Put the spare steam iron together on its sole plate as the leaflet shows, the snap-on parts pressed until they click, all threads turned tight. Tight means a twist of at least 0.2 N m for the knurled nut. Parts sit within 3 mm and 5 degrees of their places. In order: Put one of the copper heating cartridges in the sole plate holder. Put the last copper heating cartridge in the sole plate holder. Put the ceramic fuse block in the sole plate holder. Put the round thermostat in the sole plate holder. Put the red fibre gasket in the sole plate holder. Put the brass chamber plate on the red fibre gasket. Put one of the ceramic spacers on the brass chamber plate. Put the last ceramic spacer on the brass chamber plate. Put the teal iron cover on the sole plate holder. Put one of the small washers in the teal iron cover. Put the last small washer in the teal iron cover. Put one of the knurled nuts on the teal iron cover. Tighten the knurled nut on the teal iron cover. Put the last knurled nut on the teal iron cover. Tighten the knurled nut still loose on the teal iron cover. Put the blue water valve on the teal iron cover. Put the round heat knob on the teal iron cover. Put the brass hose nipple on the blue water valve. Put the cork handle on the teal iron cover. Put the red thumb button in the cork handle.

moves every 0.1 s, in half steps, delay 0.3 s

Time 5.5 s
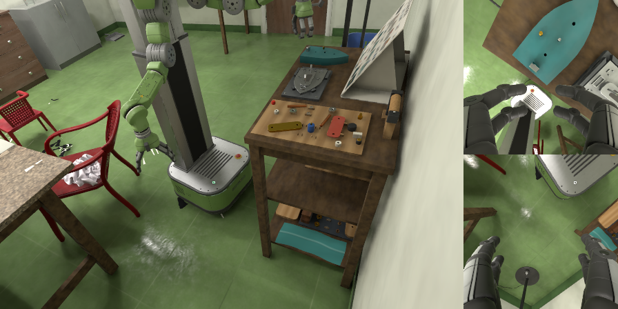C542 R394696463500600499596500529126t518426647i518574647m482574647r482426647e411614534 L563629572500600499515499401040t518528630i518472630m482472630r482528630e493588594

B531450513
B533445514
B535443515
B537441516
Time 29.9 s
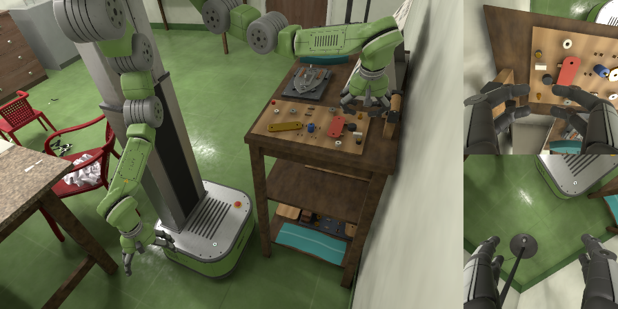C542 R410697358500600500590500543126t518426647i518574647m482574647r482426647e417615432 L581633427509596525407500535030t518523631i518477631m482478630r482523630e516579462

R499526502e499520497 L499524502e502520501
R499540502e499532497 L498540504e502534501
R499542502e499538497 L498542504e502538501
R499536502e500536500 L498538504e502534501
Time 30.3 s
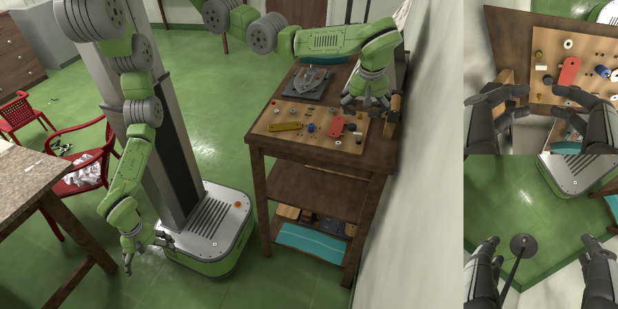C542 R410698358500600500590500543126t518426647i518574647m482574647r482426647e417615432 L581634427510597524407500536030t518523631i518477631m482478630r482523630e516580462

R499530502e499532502 L499530502e503530499
R499516502e501528503 L499516502e503526499
hold
hold
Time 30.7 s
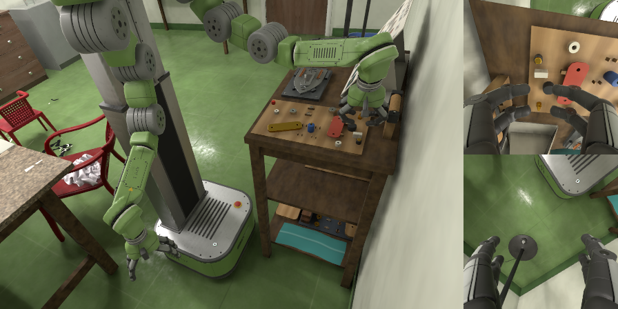C542 R410707358500600500590500544126t518426647i518574647m482574647r482426647e417622432 L581642428509597524407500536030t518523631i518477631m482478630r482523630e516587462

hold
hold
L498504504
L498508504
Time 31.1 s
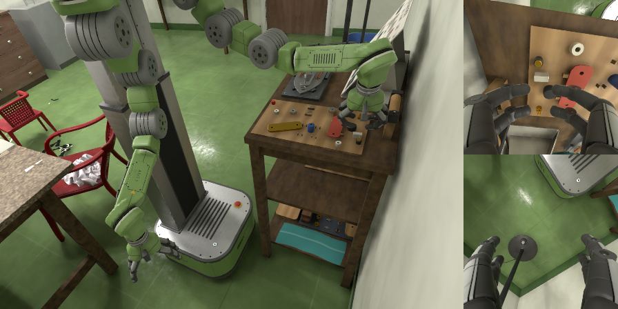C542 R410709358500600500590500543126t518426647i518574647m482574647r482426647e417626432 L581645427510597524407500536030t518523631i518477631m482478630r482523630e516591462

L498514504499500502500
L498520504
L498524504
L496524503
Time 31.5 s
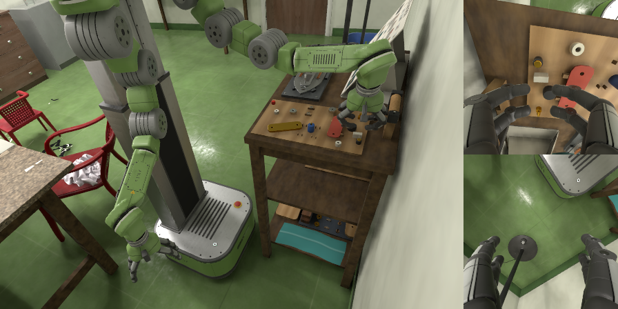C542 R410709358500600500590500543126t518426647i518574647m482574647r482426647e417626432 L581646428509597524407500536030t518523631i518477631m482478630r482523630e516591462

L496518503
L498512504
L499504502
L499500502
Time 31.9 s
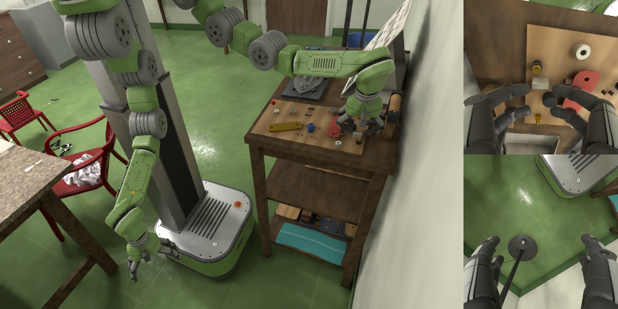C542 R410709358500600500590500543126t518426647i518574647m482574647r482426647e417626432 L581651428509597524407499536030t518523631i518477631m482478630r482523630e516592462

hold
L499498502500502500500
L499498502
hold
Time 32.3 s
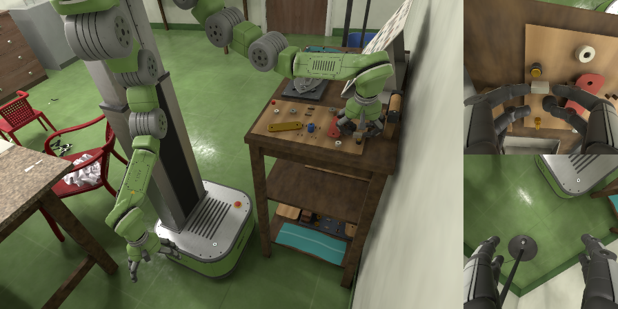C542 R410709358500600500590500543126t518426647i518574647m482574647r482426647e417626432 L581652428509597524407500536030t518523631i518477631m482478630r482523630e516593462

Lt500495500i500503500m500502500r500497500
Lt500493500i500508500m500508500r500492500
Li500512500m500512500r500488500
Lt500501499i500501499m500502500r500498500
Lt500496497i500506496m500503497r500497497
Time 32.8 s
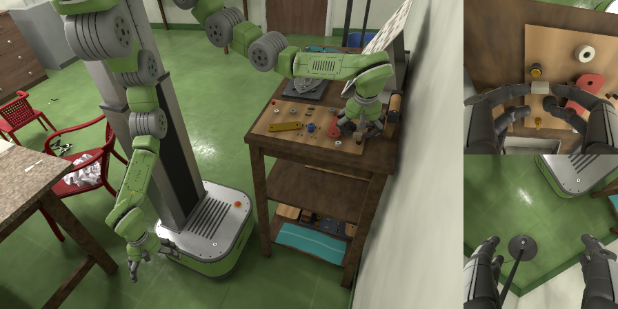C542 R410709358500600500590500543126t518426647i518574647m482574647r482426647e417626432 L581652428509597524407499536028t518522631i518478631m482478630r482522630e516593462

Lt500491494i500512491m500507493r500492493
Lt500488493i500517490m500513491r500487491
Lm500510494r500490494
Lt500486494i500519491m500508498r500492498
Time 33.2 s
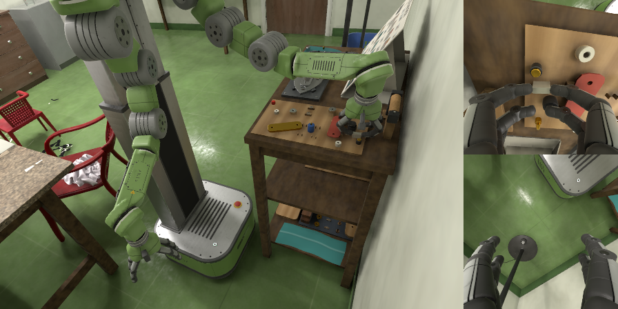C542 R410709358500600500590500543126t518426647i518574647m482574647r482426647e417626432 L581652428509597524407499536023t518520631i518481631m482485630r482515630e516593462

Lm500506499r500494499
Li500520490r500494498
L498496504m500506496r500494496
L498482504
L497466510
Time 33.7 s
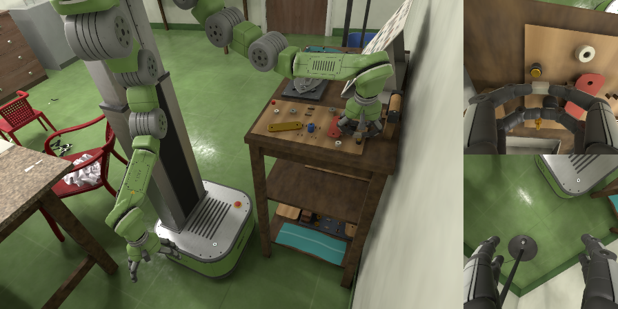C542 R410709358500600500590500543126t518426647i518574647m482574647r482426647e417626432 L581652428509597524407499536020t518517631i518481631m482493626r482506626e516593462

L495450531497500501500
L492442559496500503500
L492442581497500505500
L491450595497502505500
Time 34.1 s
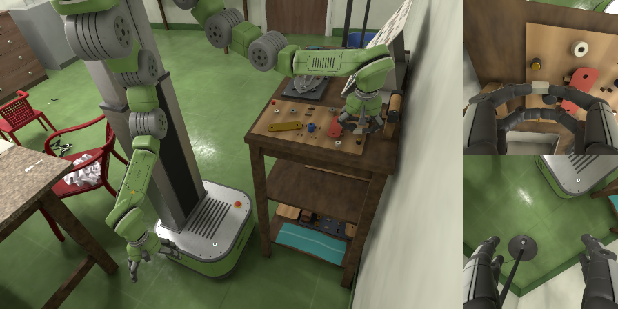C542 R410709358500600500590500543126t518426647i518574647m482574647r482426647e417626432 L580648429509597524407500537020t518517631i518481631m482493626r482506626e516593463

L490458601497502505500
L490464603499502506500
L490468605499500506500
L490470605499500506500
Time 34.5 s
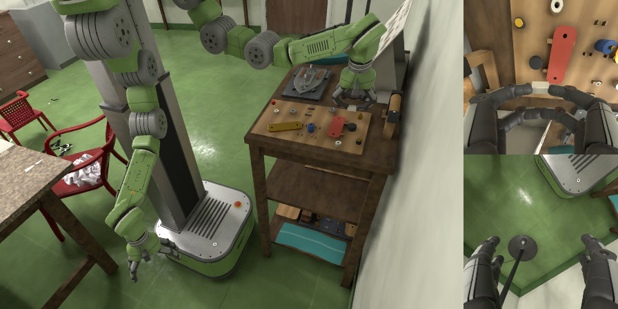C542 R410709358500600500590500543126t518426647i518574647m482574647r482426647e417626432 L579636446508598520407500538020t518517631i518481631m482493626r482506626e513596473

L490474605498502508500
L489478607498502508500
L489482609499500506500
L489484609499500506500
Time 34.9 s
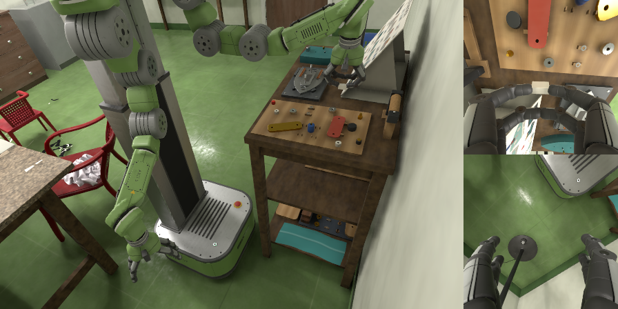C542 R410709358500600500590500543126t518426647i518574647m482574647r482426647e417626432 L577630468505598517408498539020t518517631i518481631m482493626r482506626e508594486

L489488607497502505500
L489492607497502505500
L489496609499502506500
L489500609499502506500
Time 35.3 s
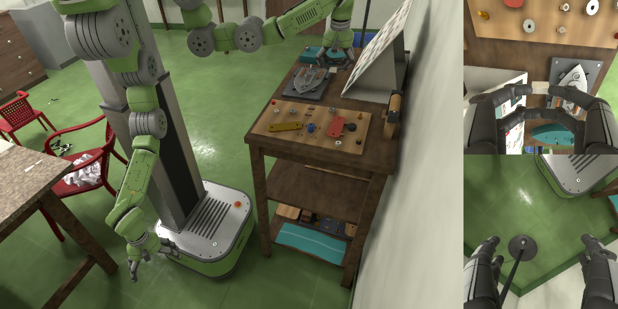C542 R410709358500600500590500543126t518426647i518574647m482574647r482426647e417626432 L575626490501599515408495540020t518517631i518481631m482493626r482506626e504591497

L488508606497502505500
L489518604497502505500
L490532598497502505500
L491548590498502504500
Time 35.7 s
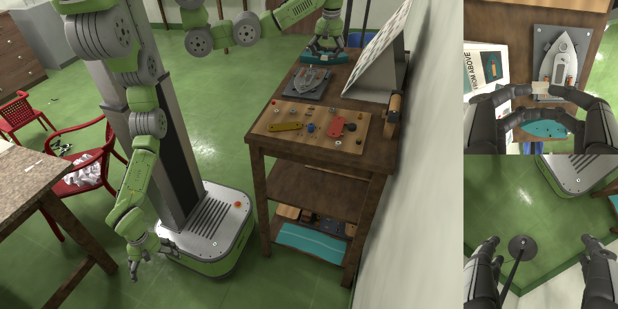C542 R410709358500600500590500543126t518426647i518574647m482574647r482426647e417626432 L572626513498599512409493542020t518517631i518481631m482493626r482506626e502589506

L492564572498502504500
L493574553
L496566529499500502500
L497550510500500500500
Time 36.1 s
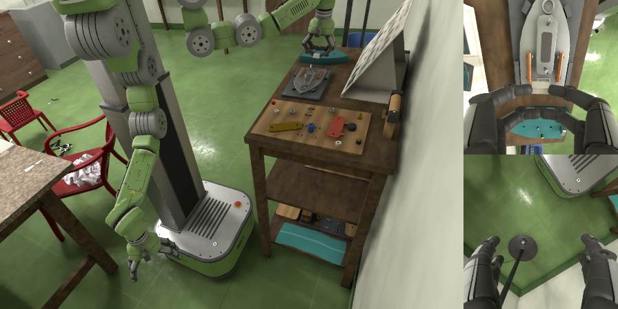C542 R410709358500600500590500543126t518426647i518574647m482574647r482426647e417626432 L571634533494599509410491543020t518517631i518481631m482493626r482506626e501593514

L497524501
hold
hold
hold
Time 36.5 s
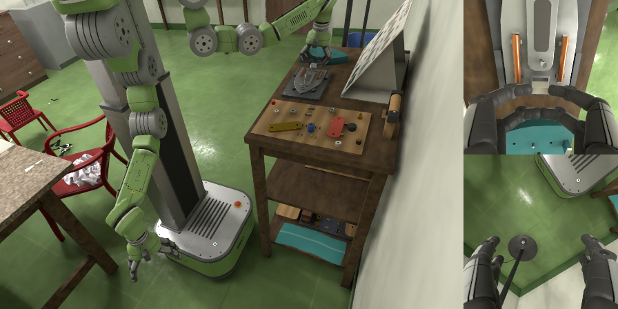C542 R411709358500600500590500543126t518426647i518574647m482574647r482426647e417626432 L570647538493599509411490544020t518517631i518481631m482493626r482506626e502602517

L498500499
L498502499
L497502501502500501500
L497504501
L498504499
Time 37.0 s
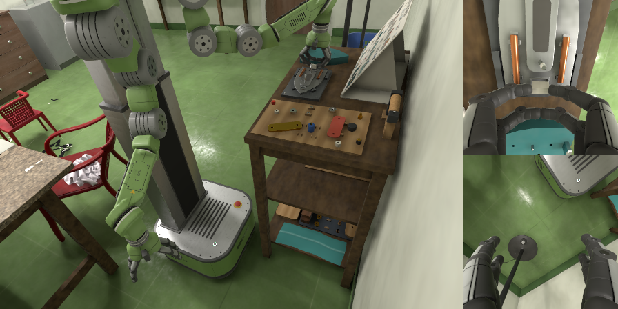C542 R410709358500600500590500543126t518426647i518574647m482574647r482426647e417626432 L570647538493599509411490544020t518517631i518481631m482493626r482506626e501604517

L500502500
L500502500
L498502499506500492500
L495502497514500482500
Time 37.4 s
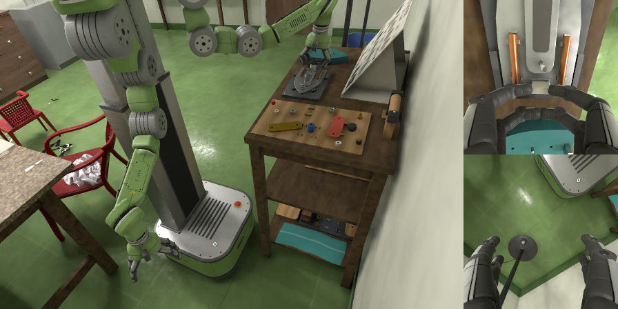C542 R410709358500600500590500543126t518426647i518574647m482574647r482426647e417626432 L570648538492599510411489544020t518517631i518481631m482493626r482506626e501604517

L492502498517500475500
L493502496518500473500
L493502496514500482500
hold
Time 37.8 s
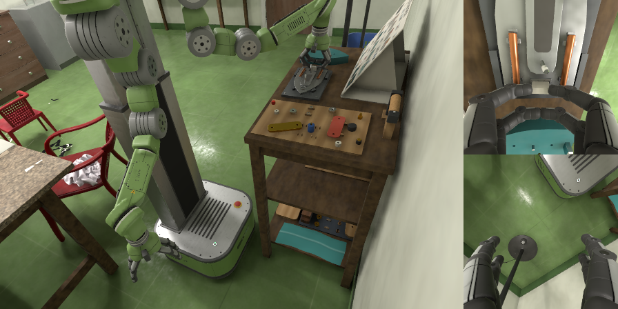C542 R410709358500600500590500543126t518426647i518574647m482574647r482426647e417626432 L570649538501599516410494543020t518517631i518481631m482493626r482506626e495610515

hold
L499500502t500491495i499516492m500505497r500495497
Lt500497498i500506498m500502499r500498499
L497498501t500501500i500500501m500499500r500501500
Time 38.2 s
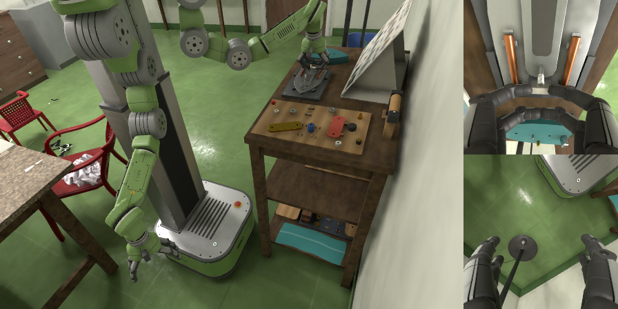C542 R410709358500600500590500543126t518426647i518574647m482574647r482426647e417626432 L570649538511597524410500543020t518517631i518481631m482493626r482506626e491614513

Lt500501500i500499500
Lt500502500i500498500m500498500r500502500
Li500498499m500497500r500503500
Lt500504499i500496499m500496500r500504500
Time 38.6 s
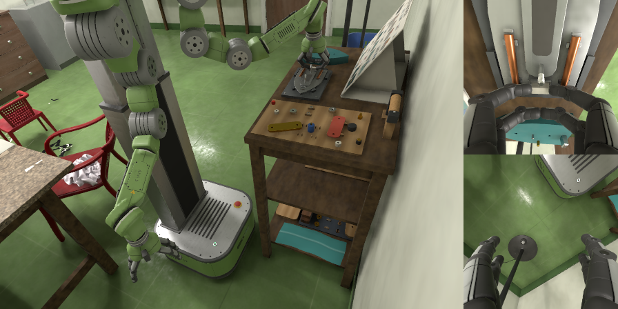C542 R410709358500600500590500543126t518426647i518574647m482574647r482426647e417626432 L570649538511597523410500543023t518518631i518480631m482493626r482507626e491614513

hold
Lt500501500i500499500m500494501r500506501
L500496500i500502500m500493503r500507503
L498482499t500498500i500504500m500493503r500507503
L497466496m500495503r500505503
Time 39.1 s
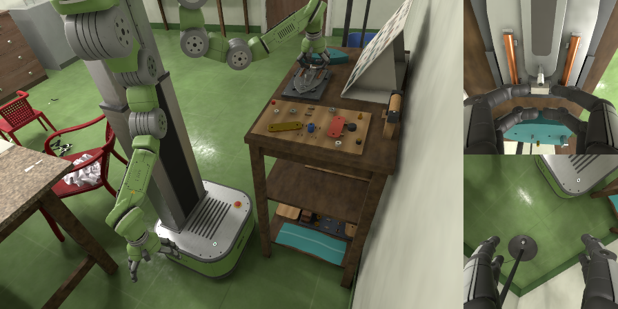C542 R410709358500600500590500543126t518426647i518574647m482574647r482426647e417626432 L570649538510597523410499543031t518522630i518476630m482489626r482511626e491614513

L500448478499506502500m500497502r500503502
L503436454497510501500
L506442429497514501500m500499501r500501501
L506460411497518501500
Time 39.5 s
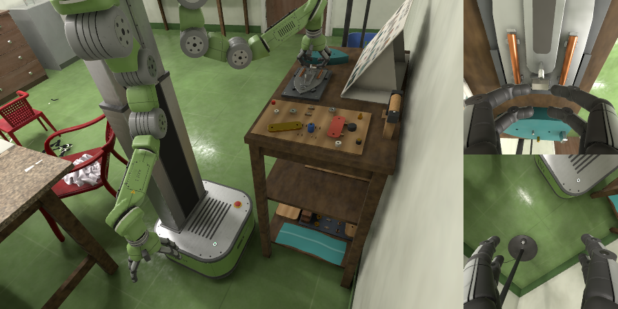C542 R410709358500600500590500543126t518426647i518574647m482574647r482426647e417626432 L570646538511597523410500543027t518521630i518479630m482482629r482518629e491612513

L508476398496520503500
L509486396496520503500r500501500
L509492396496518503500
Re500502500 L509496396497518501500e509480469
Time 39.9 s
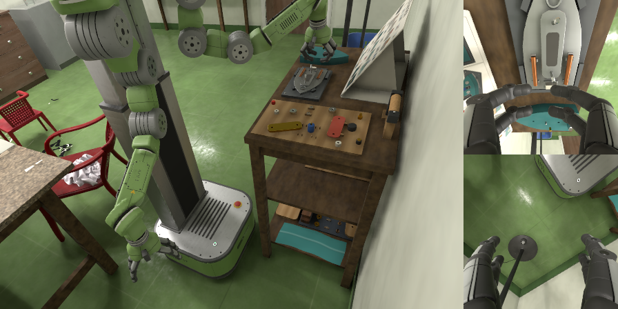C542 R410709358500600500590500543126t518426647i518574647m482574647r482426647e417626432 L571634524512597521415500552025t518521630i518479630m482480630r482520630e493606509

L509500396497518501500e512482468
L509504396497518501500e517490466
L509506396495518502500e518494462
L509506396495518502500
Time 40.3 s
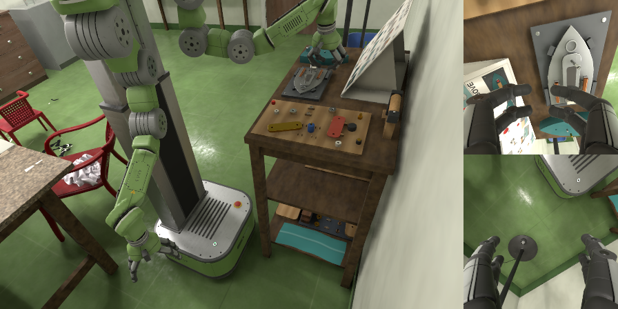C542 R410709358500600500590500543126t518426647i518574647m482574647r482426647e417626432 L574633501513598518422499563025t518521630i518479630m482480630r482520631e496602502

L509508396496516500500
L509512396497518501500
L509512396496518503500
L509512396495518502500
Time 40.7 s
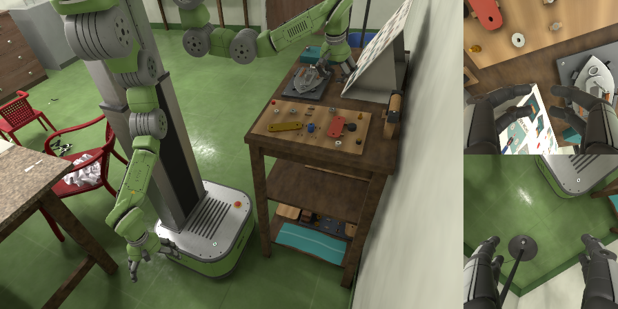C542 R410709358500600500590500543126t518426647i518574647m482574647r482426647e417626432 L576634479513598514431499573025t518521630i518479630m482480630r482521631e500600494

L510514397496518500500
L510516399496518500500
L510516399497518501500
L510518399497518501500
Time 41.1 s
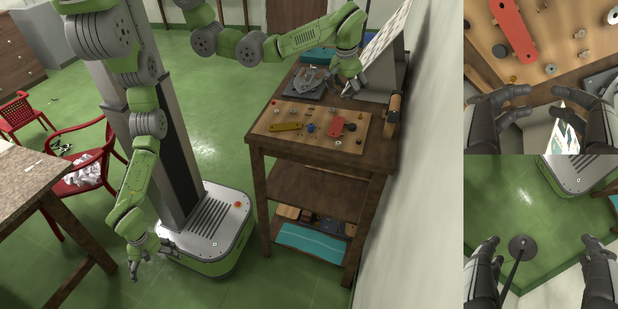C542 R410709358500600500590500543126t518426647i518574647m482574647r482426647e417626432 L578637456513599511441499581025t518521630i518479630m482480630r482521631e505599484

L510520402496518500500
L509520410496516500500
L505518433496512500500
L504516457
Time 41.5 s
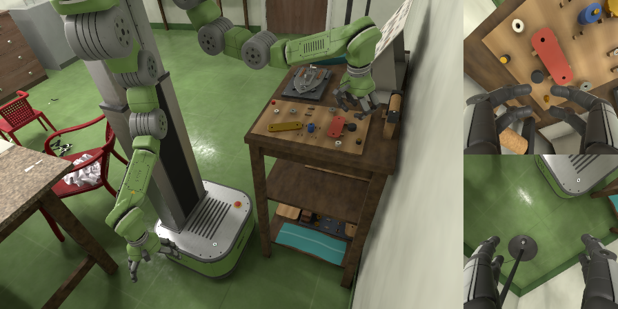C542 R410709358500600500590500543126t518426647i518574647m482574647r482426647e417626432 L581641431512599509454498589025t518521630i518479630m482480630r482521631e512594469

L503510481
hold
hold
hold
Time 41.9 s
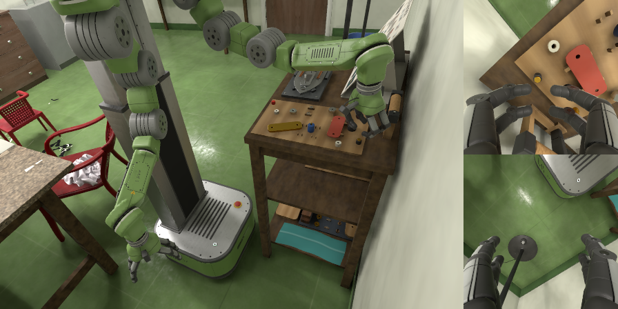C542 R410709358500600500590500543126t518426647i518574647m482574647r482426647e417626432 L582645419512599507460499592025t518521630i518479630m482480630r482521631e515590464

hold
hold
hold
hold
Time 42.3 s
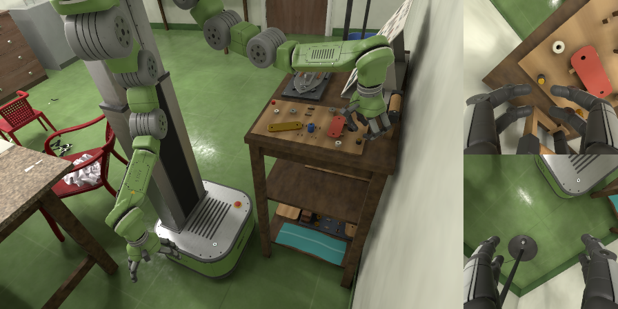C542 R410709358500600500590500543126t518426647i518574647m482574647r482426647e417626432 L582646418513599506460500592025t518521630i518479630m482480630r482521631e515590463

L500498504
hold
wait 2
L499502502i500501500m500501500r500499500
L499508502t501495498i500507497m500507497r500492497
